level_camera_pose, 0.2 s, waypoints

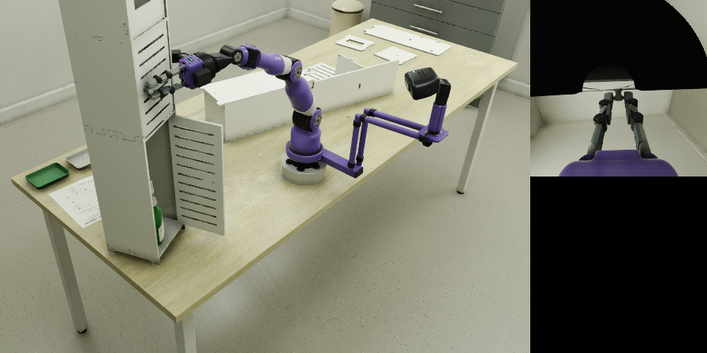R -223 546 1062, -76 11 -64, 4 99 12, 17. Camera 1043, 1 59 81, 100 -2 0
R444637515424511436504599512017

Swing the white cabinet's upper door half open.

R447637515426512434503599514014
